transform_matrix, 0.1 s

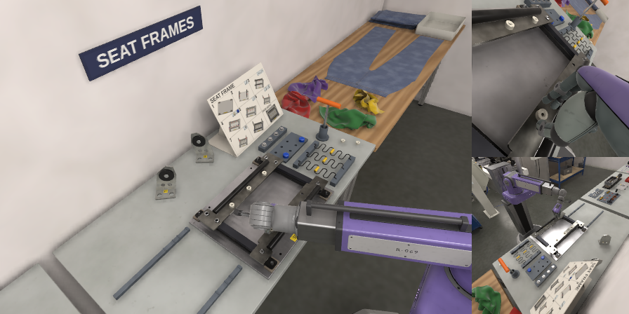R 596 95 88, 0 0 -100, 16 -99 0, 26, tips 14 27 122, 23 68 124, 6 69 123, -8 29 70, -17 30 62. Base. Camera 271 643 999, 48 -56 -68, -79 -62 -4
matrix: 0.988 0.157 -0.001 0.596 0.157 -0.988 0.001 0.095 -0.001 -0.001 -1.000 0.088; gripper: 0.026; thumb: 0.014 0.027 0.122; index: 0.023 0.068 0.124; middle: 0.006 0.069 0.123; ring: -0.008 0.029 0.070; little: -0.017 0.030 0.062
base: 0.000 0.000 0.000

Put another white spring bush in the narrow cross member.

matrix: 0.988 0.157 -0.001 0.596 0.157 -0.988 0.001 0.094 -0.001 -0.001 -1.000 0.088; gripper: 0.027; thumb: 0.015 0.027 0.122; index: 0.023 0.068 0.123; middle: 0.006 0.069 0.124; ring: -0.008 0.029 0.075; little: -0.017 0.031 0.065
